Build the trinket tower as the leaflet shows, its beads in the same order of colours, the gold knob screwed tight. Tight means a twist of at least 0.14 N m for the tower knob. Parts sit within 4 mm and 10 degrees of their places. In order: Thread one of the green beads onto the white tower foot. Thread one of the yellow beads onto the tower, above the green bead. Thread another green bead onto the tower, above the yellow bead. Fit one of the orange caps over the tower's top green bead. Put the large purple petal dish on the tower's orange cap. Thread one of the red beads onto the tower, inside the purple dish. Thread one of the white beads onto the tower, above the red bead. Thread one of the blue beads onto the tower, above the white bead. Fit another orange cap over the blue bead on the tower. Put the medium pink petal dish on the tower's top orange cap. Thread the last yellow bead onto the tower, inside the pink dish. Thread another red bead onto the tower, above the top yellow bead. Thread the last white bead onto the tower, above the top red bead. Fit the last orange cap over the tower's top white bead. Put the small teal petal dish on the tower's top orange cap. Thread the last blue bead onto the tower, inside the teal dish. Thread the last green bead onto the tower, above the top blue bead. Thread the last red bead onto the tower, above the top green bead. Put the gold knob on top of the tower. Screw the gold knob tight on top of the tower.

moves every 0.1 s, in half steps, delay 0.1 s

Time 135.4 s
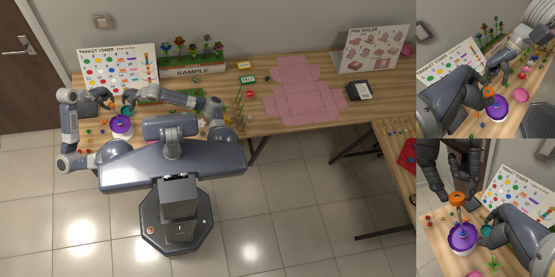C566 R421864446468591472434500575023t515520625i515573626m507543574r490541566l478539559e531841439 L407844436540591486468500405016t517476625i515435626m507456567r490459560l479459554e372847359

L513512496
L506512497
L503512497
L503512497
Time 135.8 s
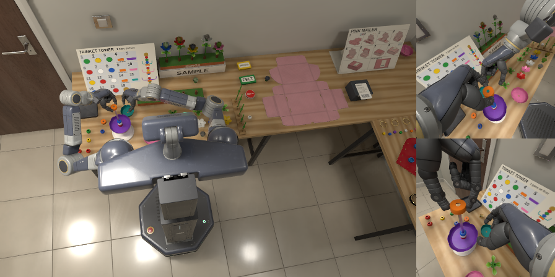C566 R421864446468591472434500575023t515520625i515573626m507543574r490540566l478539559e531841439 L408847435540591486468500405016t517476625i515435626m507456567r490459560l479459554e373850358

L501510499
L501508499
L503508497t499495499i501507498m499500501
L503508497
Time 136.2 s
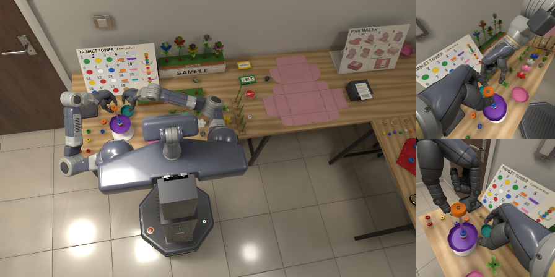C566 R421864446468591472434500575023t515520625i515573626m507543574r490541566l478539559e531841439 L408849435540591486468500405016t516477625i515435626m507456567r490459560l479459554e374851358

L501512499
L501532499e509514489
L501554499
L503574497
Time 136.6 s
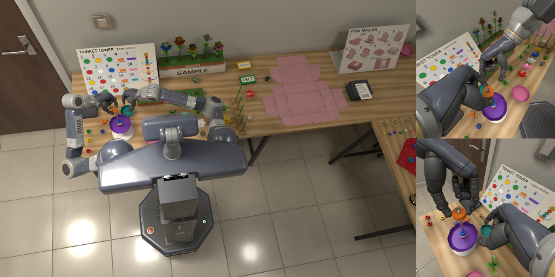C566 R421864446468591472434500575023t515520625i515573626m507543574r490540566l478539559e531841439 L408857435540591486468500405016t516477625i515436625m506456567r490459560l479459554e377855355

L503586497
L501590499
L501586499e539532478
L504568499e528522483
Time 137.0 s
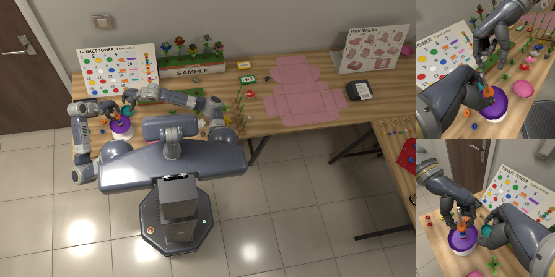C566 R421864446468591472434500575023t515520625i515573626m507543574r490541566l478539559e531841439 L408876435540590486468500405016t515477625i515436625m506456567r490459560l479459554e386864350

L503548497
L501524499
L501506499
hold
